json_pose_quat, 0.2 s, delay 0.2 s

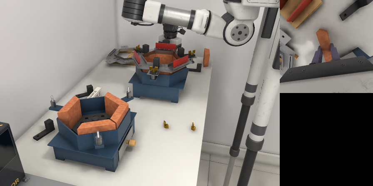R 518 -280 847, 0 0 -100, -92 40 0, 26. Base. Camera 306 975 1369, 25 -83 -50, -96 -28 0
{"arm": {"position": [0.518, -0.280, 0.847], "rotation": [0.000, -0.548, 0.836, -0.002], "gripper": 0.026}, "base": [0.000, 0.000, 0.000]}

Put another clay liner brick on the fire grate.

{"arm": {"position": [0.522, -0.271, 0.902], "rotation": [0.000, -0.544, 0.839, -0.001], "gripper": 0.000}}
